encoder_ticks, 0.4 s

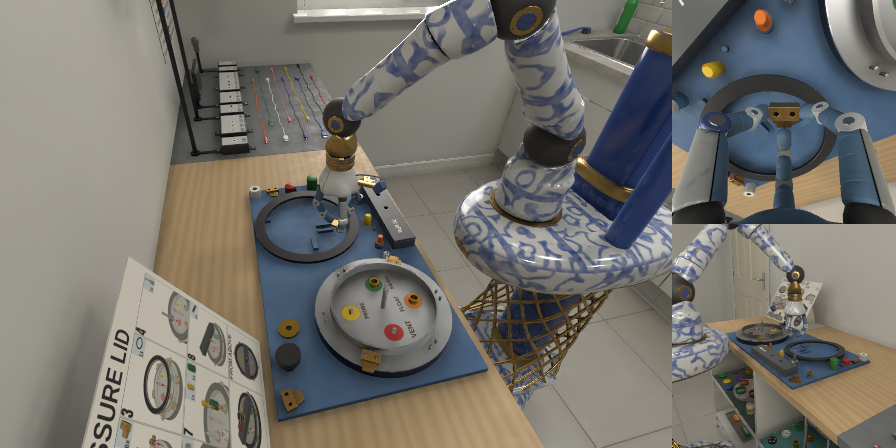R joints -18 35 -36 110 29 44 -61, 491 -78 82, 0 0 -100, 90 44 0, 31, tips 0 -26 146, 23 14 146, -15 9 143. Torso joints 525. Base. Camera 671 573 639, -20 -74 -64, -97 24 3
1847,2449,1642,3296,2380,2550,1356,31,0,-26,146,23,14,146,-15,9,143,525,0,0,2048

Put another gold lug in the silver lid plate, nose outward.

1679,2496,1594,3253,2435,2584,1710,15,0,-20,144,18,5,143,-15,9,143,524,0,0,2048
